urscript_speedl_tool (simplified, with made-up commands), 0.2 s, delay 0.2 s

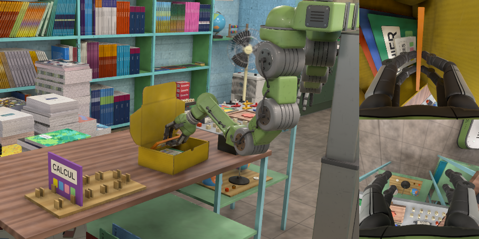R 653 508 2348, -1 100 1, -48 0 -88, 113, tips 18 -66 148, 18 63 149, -18 63 149, -18 -63 149. L -16 581 1902, -57 72 40, -59 -69 42, 4, tips 18 10 146, 18 -11 146, -18 -11 146, -18 9 146. Base. Camera 675, 1 25 97, 100 -4 0

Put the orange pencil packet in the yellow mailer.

right: speedl(in_tool([-0.112, 0.128, -0.021, 0.04, -0.03, -0.37]), a=5)
right: rq_move(37)
right: set_thumb([0.000, 0.023, 0.001])
right: set_index([0.000, -0.010, 0.002])
right: set_middle([0.000, -0.010, 0.002])
right: set_ring([0.000, 0.010, 0.002])
left: speedl(in_tool([0.000, -0.006, 0.005, 0.00, 0.00, 0.00]), a=5)
left: rq_move(249)
left: set_thumb([0.000, 0.035, 0.015])
left: set_index([0.000, -0.050, 0.020])
left: set_middle([0.000, -0.051, 0.020])
left: set_ring([0.000, 0.055, 0.025])
set_base([0.000, 0.000, 0.00])
